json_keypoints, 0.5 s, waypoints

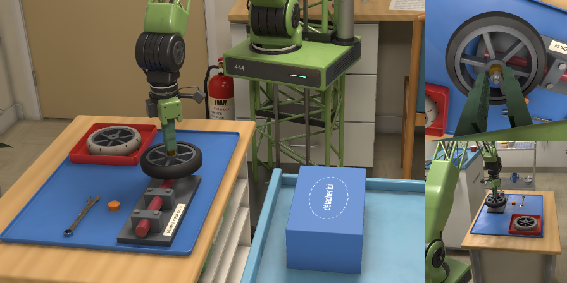R 825 105 852, 0 0 -100, 66 75 0, 20. Base. Camera 2039 1010 1600, -75 -49 -44, -52 85 -6
{"arm": {"points": [824.8, 104.4, 971.6, 811.5, 89.5, 851.6, 838.1, 120.0, 851.7]}, "base": [0.0, 0.0, 0.000]}

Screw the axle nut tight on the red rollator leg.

{"arm": {"points": [824.8, 104.2, 971.5, 815.4, 93.2, 851.5, 834.1, 115.9, 851.6]}}
